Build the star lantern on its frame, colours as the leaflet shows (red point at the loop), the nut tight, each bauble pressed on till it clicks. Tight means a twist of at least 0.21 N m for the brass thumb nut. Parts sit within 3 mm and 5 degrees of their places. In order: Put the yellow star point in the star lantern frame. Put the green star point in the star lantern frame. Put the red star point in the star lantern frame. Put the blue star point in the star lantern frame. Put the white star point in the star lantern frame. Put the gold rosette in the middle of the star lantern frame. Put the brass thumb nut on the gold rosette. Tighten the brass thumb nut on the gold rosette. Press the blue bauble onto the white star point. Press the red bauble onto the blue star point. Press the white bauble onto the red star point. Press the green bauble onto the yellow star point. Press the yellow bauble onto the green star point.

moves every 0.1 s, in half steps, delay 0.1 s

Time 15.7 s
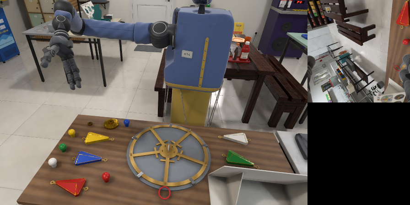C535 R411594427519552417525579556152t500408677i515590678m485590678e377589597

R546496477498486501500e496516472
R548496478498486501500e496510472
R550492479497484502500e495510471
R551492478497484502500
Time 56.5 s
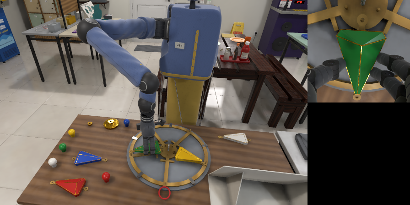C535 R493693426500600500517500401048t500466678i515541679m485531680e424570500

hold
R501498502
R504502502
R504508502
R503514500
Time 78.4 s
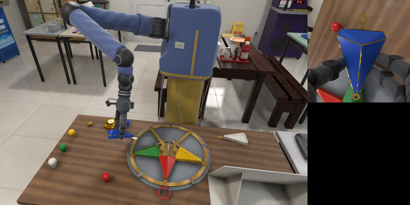C535 R464673432490590458472538588047t500466677i515540679m485530679e396557534

R627498533504474502500e543490448
R630498533504474502500e550488443
R631498532504474502500e554488443
R629500532506474501500e559492442
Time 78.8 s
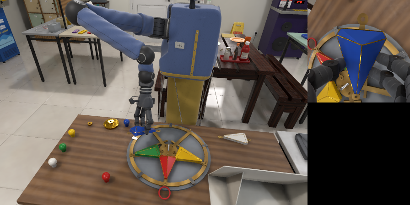C535 R492673439496591458454535582047t500466677i515540679m485530679e407553522

R627504530511474501500e568494437
R627512530517474502500e580496430
R623528528529476505500
R620542523542476505500
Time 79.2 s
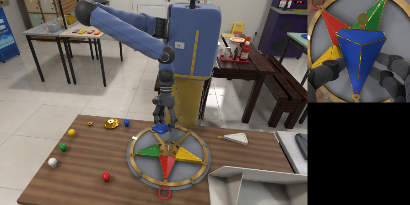C535 R519676445501595467438526574047t500466677i515540679m485530679e423550507

R606558522546478504500
R584564516540484502500
R549556510526492500500e558540457
R518542506510496500500e527530479
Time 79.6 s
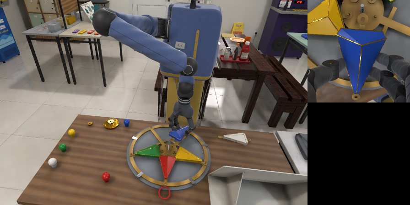C535 R538687450500600495428504570047t500466677i515540679m485530679e447557490

R502522503
R501506502500500500500
hold
hold
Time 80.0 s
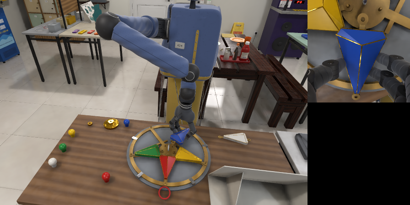C535 R540693451500600500427500568047t500466677i515540679m485530679e450560487

hold
hold
R500500500503500500500
R498502501
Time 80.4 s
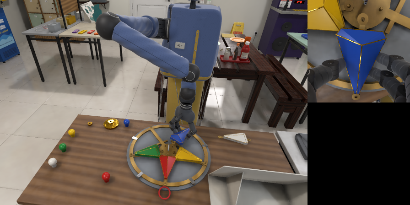C535 R541693450500600500427500568047t500466677i515540679m485530679e451560487

R500502503503500500500
R500500503503500500500
R501506502
R503514500
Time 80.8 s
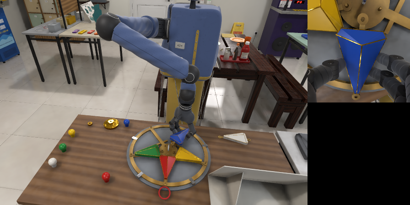C535 R540694450500600503427498568047t500466677i515540679m485530679e451561486

hold
R501502502
hold
hold
R502500503
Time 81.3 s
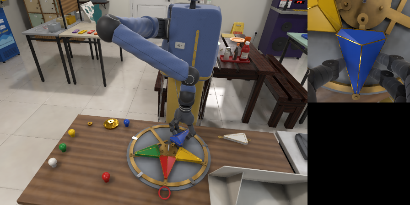C535 R540696450500600503427498568047t500466677i515540679m485530679e451562486

R502504503
R501510502
R503516500
R503516500
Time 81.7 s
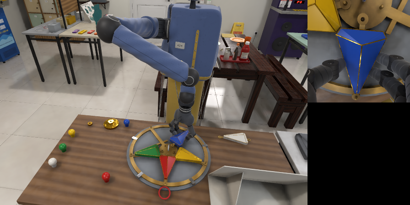C535 R540698451500600503427498568047t500466677i515540679m485530679e451563486

R501512502
hold
hold
hold
Rt500489500i500508500m500503500
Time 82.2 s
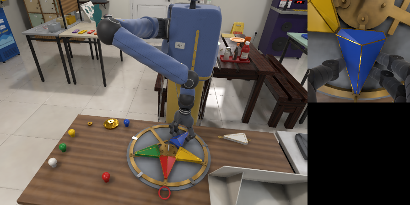C535 R540700451500600503427498568047t500466677i515540679m485530679e451565485

Ri500510500m500504500
Rt500488500i500511500m500506500
R503498500t500491500i500506500m500504500
Rt500498500i500500499m500501500
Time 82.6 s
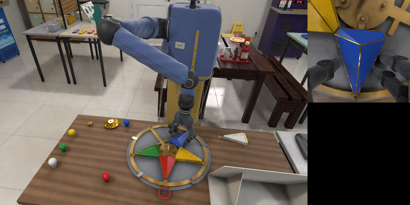C535 R540701451500600503427498568062t500456677i515548679m485533680e451566485

Rt500502500i500497499m500499499
Rm500499499
Ri500498500
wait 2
R503480500t500498500i500499500m500512500
R508460501497502500500i500499500
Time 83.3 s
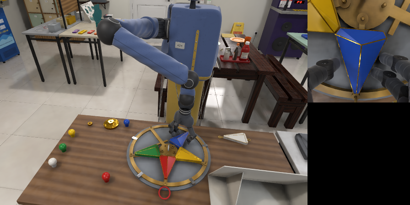C535 R540701451500600503427498568062t500455677i515547678m485534679e451566485

R532438505484510495500
R561426510469520489500e488466514
R590434511460532481500e502476506
R614450513456538476500
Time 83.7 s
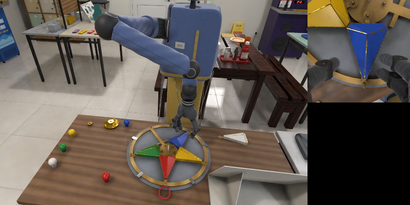C535 R546689451504599490433510573069t500454677i515546678m485545679e449559487

R624470513468540475500
R631480509481540472500
R633492508496540472500e585528462
R629500506508540478500e597526462
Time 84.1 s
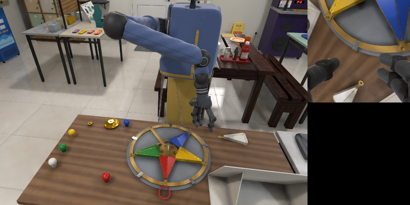C535 R569681452513593466458537583070t500454677i515546678m485546679e462560482

R632506506520540487500e617532462
R632514506532540495500e635534466
R622520504539538505500e646534473
R608522502540534512500e648536481
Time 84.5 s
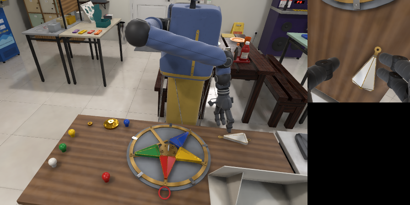C535 R601683453514595473494528596070t500454677i515546678m485546679e488565474

R584520503535526513500e632516494
R561514503527518512500e609492504
R532506503513510507500e568486506
R511500501504504502500
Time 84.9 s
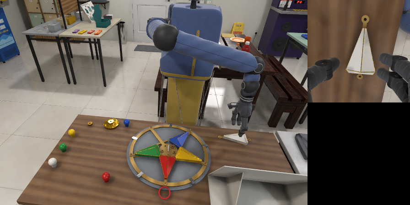C535 R619688454501600498513502599070t500454677i515546678m485546679e517568473

hold
hold
hold
hold
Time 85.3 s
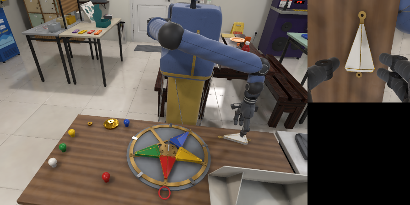C535 R621688454500600500515500599070t500454677i515546678m485546679e520567473

hold
R500500503
hold
R498498501
hold
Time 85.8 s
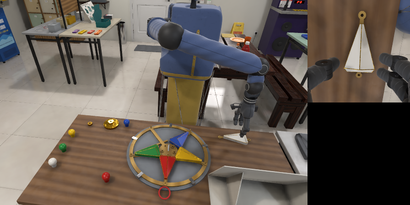C535 R621688454500600500515500599070t500454677i515546678m485546679e520567473

hold
Rt500502500i500491500
hold
Ri500491500
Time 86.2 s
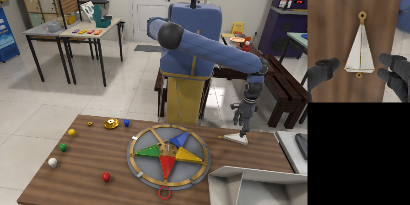C535 R620688454500600500515500599067t500454677i515542678m485546679e520567473

Ri500494500
hold
hold
hold
hold
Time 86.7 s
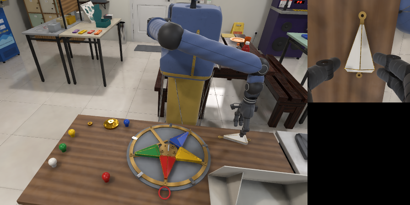C535 R620688454500600500515500599062t500455677i515535678m485546679e520567473

hold
R496514505
R492534509500498500500
R492552509
R495560506
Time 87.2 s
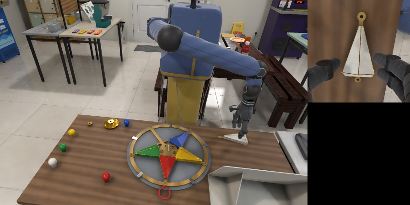C535 R619693455500600500514500599062t500455677i515534678m485546679e519570472

R498556507
R500540503
R500520503
R500504503498498501500
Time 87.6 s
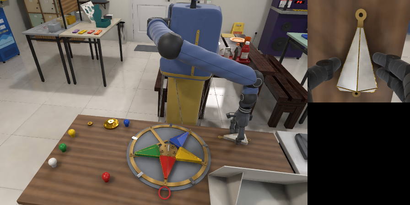C535 R619704456500600500514500599062t500455677i515534678m485546679e520577471

hold
R501498502500500500500m500501500
R500498500t500512500i500493500m500490500
hold
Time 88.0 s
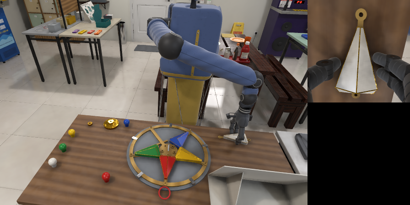C535 R619705456500600500513500599062t500456677i515534678m485546679e520578471

Rt500511500i500493500m500489499
Rt500508499i500492500m500488498
Rt500512498i500492499
Rt500516496i500491498m500488498
Rt500517496i500489498
Ri500489497
Rt500517495
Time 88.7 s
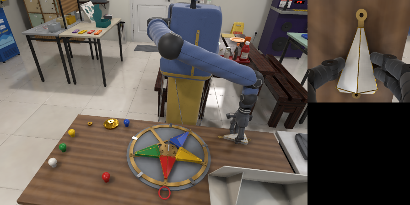C535 R619704456500600500513500599047t500465677i515529679m485539679e520578471

hold
hold
R497482502497500500500
R490464503495502496500
R462446504483510491500e423462502
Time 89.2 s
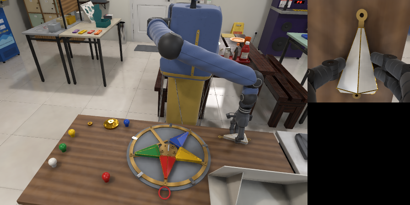C535 R618703456500600500513500599046t500465677i515529679m485539679e520577471

R431436506471516482500e375454506
R411436506466520476500e347462512
R401446506468522475500e345476519
R392460505474526480500e354486525
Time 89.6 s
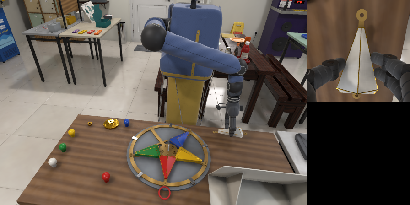C535 R606691456511597480525517595046t500465677i515529679m485539679e497568473

R383472503482528484500e364496530
R380486502493528491500e376500533
R382494501501528494500e389498536
R382498501503528498500e400500537
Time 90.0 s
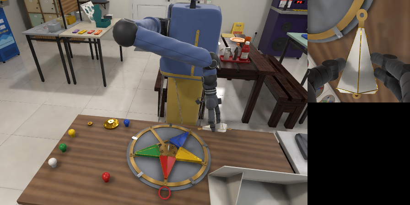C535 R584685456517592464544526586046t500465677i515529679m485539679e467565479

R380498499504530499500e402500541
R382498501504530499500e403500545
R380498499504530499500e402500551
R382498501507528499500e408502554
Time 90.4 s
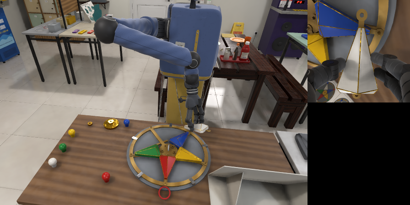C535 R554684456511592462565522573046t500465677i515529679m485539679e445564488

R382498498512528499500e411500559
R381500497523530500500e419498558
R381502497537530502500e429500552
R392512495544526504500e453506534
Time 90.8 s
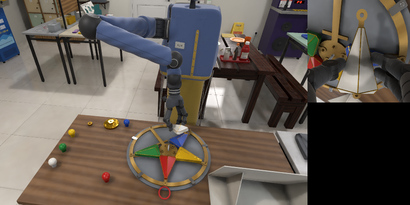C535 R527685456505595470579514559046t500465677i515529679m485539679e425564501

R409524494544524504500e481514512
R444534496532516503500
R479534499515506503500
R497522502
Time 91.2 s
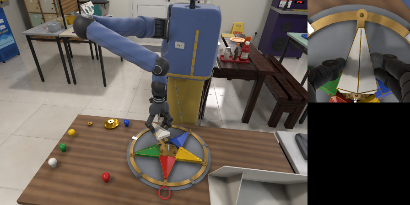C535 R507690455501600498588500547046t500465677i515529679m485539679e418566506

hold
hold
R503498500
hold
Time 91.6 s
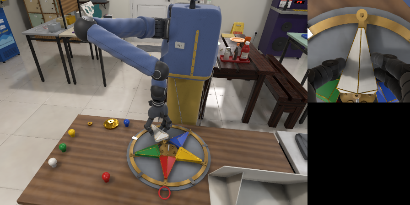C535 R506693456500600500589500546046t500465677i515529679m485539679e419568504

hold
hold
R506496501
hold
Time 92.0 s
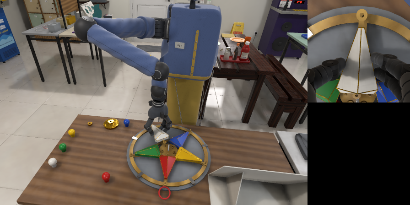C535 R506693455500600500589500547046t500465677i515529679m485539679e419568504

hold
hold
R504502502502500499500
R504504502503500498500
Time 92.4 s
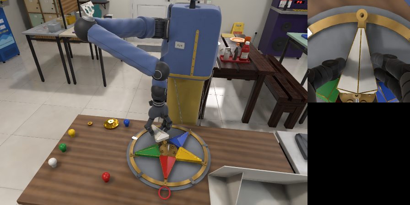C535 R507693455500600500588500547046t500465677i515529679m485539679e420568504

R504502502
R504502502
R502508503
R501514502
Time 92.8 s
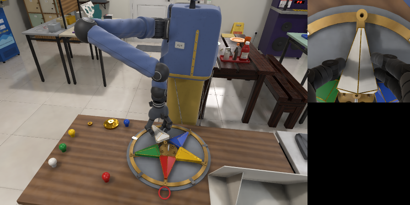C535 R507694455501600501588498547046t500465677i515529679m485539679e420569504

hold
R503500500
hold
hold
hold
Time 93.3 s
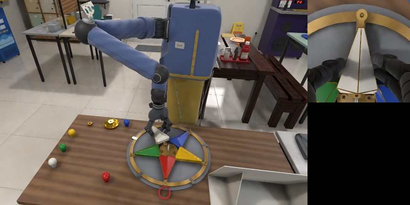C535 R507696455501600502588498547046t500465677i515529679m485539679e420571503

R501502502
R501506502
R501512502
R503514500
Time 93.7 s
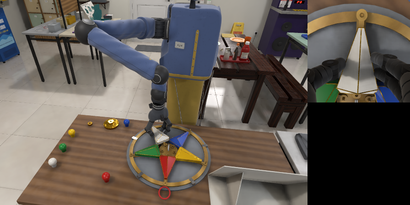C535 R507697455501600501588498547046t500465677i515529679m485539679e420572503

R503514500
R503510500
R502504503
R502500503
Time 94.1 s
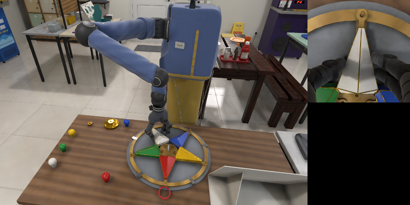C535 R507701455501600502589498547046t500466677i515530679m485539679e420574503

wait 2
Rt500489500i500507500m500509500
Rt500488500m500510500
Rt500488500i500508500m500511500
Rt500491500i500504500m500506500
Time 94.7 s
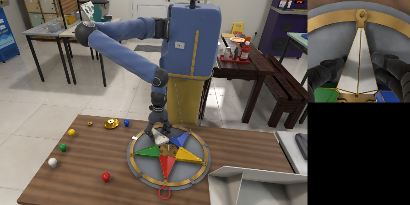C535 R507701455501600501589498547057t500459677i515533679m485544679e420574503

Rt500498500i500500499m500500499
Rt500502500i500498499m500497499
Rt500504500
Ri500499500
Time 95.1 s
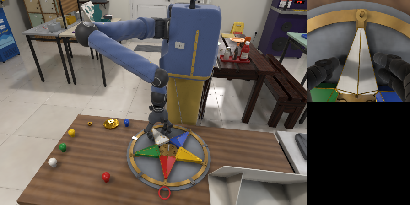C535 R507701456501600501588498547065t500454677i515536678m485547678e420574503

hold
hold
R501480502t500504500i500496500m500496500e498486504
R497458502498502501500t500511500m500488500
R477432513487506503500i500497500m500488500
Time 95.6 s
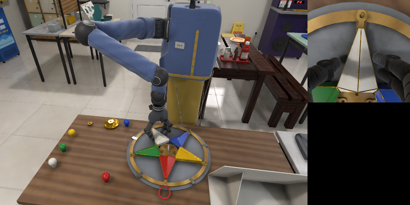C535 R507698455501600501589499546059t500457677i515533678m485545678e420573503

R452420527475508504500t500506500m500488500
R424422542464512505500t500503500m500495500e411460600
R404434549457518506500i500499500m500499500e404470618
R394452552464520505500i500500499m500498500e403492623
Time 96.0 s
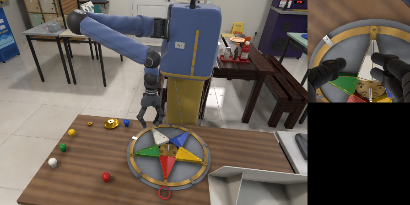C535 R494682461497598479592511538044t500466677i515531678m485533678e407563517

R390470550478520504500i500501500e412506622
R384486550490520503500i500501500e421514623
R384498550501520502500e430522618
R384508550515520496500e439528614
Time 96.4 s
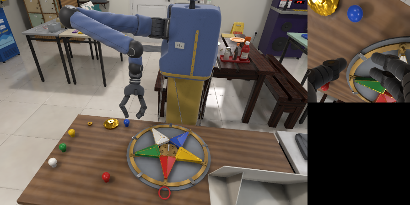C535 R469677472491594466596517522042t500467677i515532678m485531678e388563544

R384518550524520492500e450532605
R390528545533520487500e464532581
R398534539539518485500e476528554
R425528528531514488500e490516526
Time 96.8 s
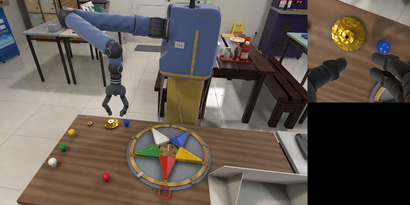C535 R444682482495599486599506510042t500467677i515532678m485531678e377569566

R455518517522508493500e495510509
R482504509513504497500
hold
R503496500
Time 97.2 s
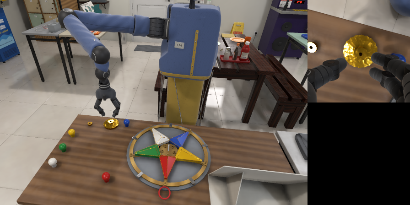C535 R435686486501600500600499505042t500467677i515532678m485531678e375571570

hold
R503500500
R504512502
R506528501
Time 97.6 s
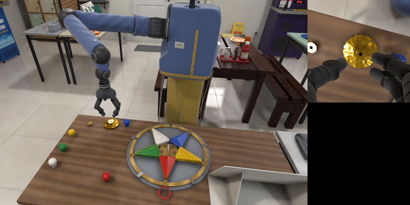C535 R435687486500600500600500505042t500467677i515532678m485531678e375571569

R506546501498500501500
R506558501
R504550502
R502534503
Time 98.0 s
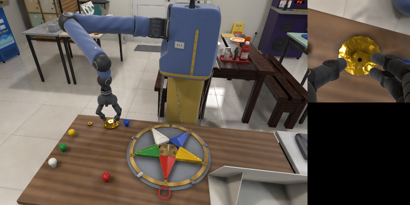C535 R436698486500600500600500505042t500467677i515532678m485531678e375576567

R502516503e498508501
Re498500504
hold
R503500500
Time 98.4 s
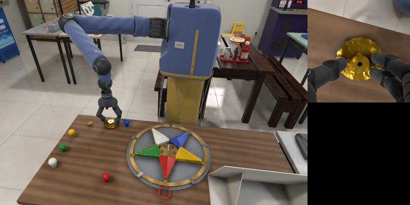C535 R436701486500600500600500504042t500467677i515532678m485531678e375577566

Rt500505499i500496500m500496500
Rt500506500
R503500500500498500500m500495500
Rt500505500i500496500m500496500
Rt500505500i500496500m500496500
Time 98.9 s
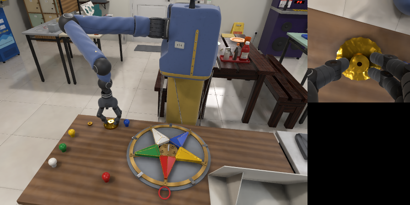C535 R436701486500600500600500505035t500471677i515529678m485528678e375577566

Rt500505500i500496500m500496500
Rt500501500i500496500m500496500
Rt500501500i500501500m500501500
R504498502t500508498i500496499m500495499
R504482502t500516495i500491497m500490497
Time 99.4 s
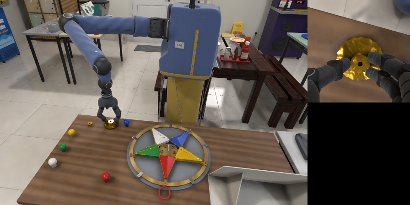C535 R436701486499600500600501505028t500474677i515525678m485524678e376577566

R507462499497502500500t500520492i500485495m500485495
R523436490488502504500
R542420480479500509500t500513495i500488497m500488496e504468505
R569420462469500512500m500489497e512464483
